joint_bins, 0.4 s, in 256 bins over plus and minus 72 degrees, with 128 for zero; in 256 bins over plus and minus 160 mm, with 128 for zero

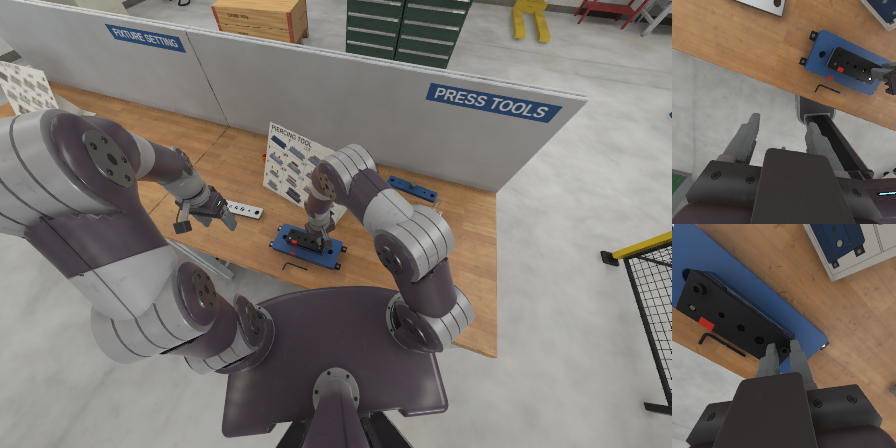R joints -32 40 35 85 0 20 7, 394 16 92, 0 0 -100, 43 -90 0, 20. L joints 20 5 18 115 0 41 -34, 360 296 314, 1 0 -100, -25 -97 -1, 66. Torso joints 854. Base. Camera 9 -4 863, 50 -5 -86, -9 -100 0

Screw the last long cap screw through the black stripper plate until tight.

128 128 128 128 128 128 45 53 128 128 128 128 128 128 128 179 128 128 128 128
